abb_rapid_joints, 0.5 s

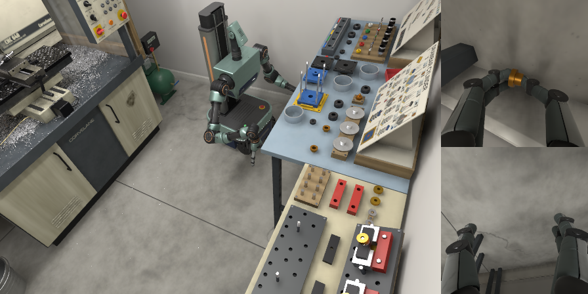R joints 7 41 118 46 -111 -70, 436 -362 318, 12 2 -99, 0 100 2, 126, tips 0 -75 146, 12 74 147, -12 74 147. L joints -3 24 73 -1 -53 18, 434 507 33, 28 39 -88, -92 -15 -36, 11, tips 0 15 144, 12 -13 146, -12 -14 145. Torso joints 114. Base. Camera 1202 -1380 1866, -50 45 -74, 78 61 -15
T_ROB_R: MoveAbsJ [6.9,40.6,118.0,45.5,-110.5,-70.4], vmax, fine, tool0;
T_ROB_R: g_MoveTo 126.1;
T_ROB_R: Set_thumb [0.0,-74.9,145.6];
T_ROB_R: Set_index [11.5,73.6,146.7];
T_ROB_R: Set_middle [-11.5,73.6,146.7];
T_ROB_L: MoveAbsJ [-3.5,23.8,72.8,-0.6,-53.1,18.0], vmax, fine, tool0;
T_ROB_L: g_MoveTo 11.4;
T_ROB_L: Set_thumb [0.0,15.2,144.0];
T_ROB_L: Set_index [11.5,-12.5,145.5];
T_ROB_L: Set_middle [-11.5,-14.2,145.5];
Set_torso [113.6];
Set_base [0.0,0.0,0.0];

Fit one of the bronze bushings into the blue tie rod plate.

T_ROB_L: MoveAbsJ [-2.6,18.9,80.1,-3.7,-66.5,37.4], vmax, fine, tool0;
T_ROB_L: g_MoveTo 0.0;
T_ROB_L: Set_thumb [0.0,2.9,139.2];
T_ROB_L: Set_index [11.5,-2.5,141.7];
T_ROB_L: Set_middle [-11.5,-4.0,141.7];
